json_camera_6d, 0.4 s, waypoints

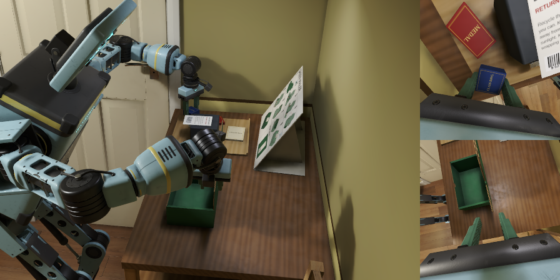R 4 126 1327, 4 52 85, 99 8 -9, 39. L -81 -127 2049, -2 85 53, -67 39 -64, 50. Base. Camera 1041, 2 -85 -53
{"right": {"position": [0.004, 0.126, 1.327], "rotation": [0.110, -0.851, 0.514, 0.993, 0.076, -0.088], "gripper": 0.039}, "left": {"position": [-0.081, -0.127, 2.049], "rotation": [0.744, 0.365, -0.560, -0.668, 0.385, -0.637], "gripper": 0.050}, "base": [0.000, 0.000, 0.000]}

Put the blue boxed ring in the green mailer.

{"right": {"position": [0.003, 0.127, 1.326], "rotation": [0.110, -0.851, 0.513, 0.993, 0.076, -0.088], "gripper": 0.039}, "left": {"position": [-0.077, -0.156, 1.955], "rotation": [0.800, 0.336, -0.497, -0.600, 0.411, -0.687], "gripper": 0.044}, "base": [0.000, 0.000, 0.000]}
